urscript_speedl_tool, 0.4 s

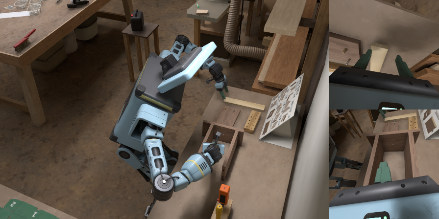R 201 1360 1179, 13 57 81, 99 0 -16, 0. L 351 1483 1742, 35 92 -15, 39 0 92, 67. Base. Camera 2312, -3 68 73, 100 5 0

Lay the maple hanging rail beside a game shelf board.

speedl(in_tool([0.000, 0.000, 0.000, 0.00, 0.00, 0.00]), a=5) # right
rq_move(255) # right
speedl(in_tool([-0.035, -0.003, 0.002, 0.00, 0.18, 0.01]), a=5) # left
rq_move(99) # left
set_base([0.000, 0.000, 0.000])
